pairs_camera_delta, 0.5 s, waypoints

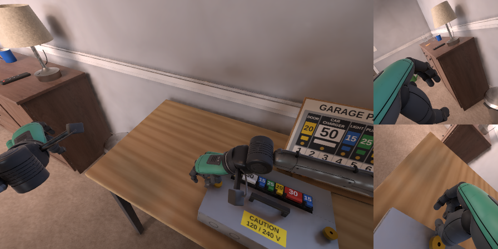R 54 183 501, -1 74 67, -88 -32 34, 1, tips 5 43 116, 15 76 125, 6 43 74, -10 40 66, -21 39 59. L -386 49 476, -20 29 94, 69 72 -7, 48, tips 15 -15 124, 24 -78 125, 6 -78 125, -10 -40 66, -21 -39 60. Base. Camera 553, 0 -75 -67

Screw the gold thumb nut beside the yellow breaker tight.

R: position x=+16 y=-33 z=+37 rotation rx=+0.0 ry=-0.3 rz=-0.4 grip=+25 thumb thumb_x=+10 thumb_y=-25 thumb_z=+8 index index_x=+0 index_y=+0 index_z=+0 middle middle_x=+0 middle_y=+0 middle_z=+0 ring ring_x=+0 ring_y=+0 ring_z=+0 little little_x=+0 little_y=+0 little_z=-1 | L: position x=-2 y=+0 z=+2 rotation rx=+0.0 ry=+0.1 rz=-0.1 grip=-1 thumb thumb_x=+0 thumb_y=+0 thumb_z=+0 index index_x=+0 index_y=+1 index_z=+0 middle middle_x=+0 middle_y=+0 middle_z=+0 ring ring_x=+0 ring_y=+0 ring_z=+0 little little_x=+0 little_y=+0 little_z=-1 | base forward=-1 left=+0 turn_left=-0.1
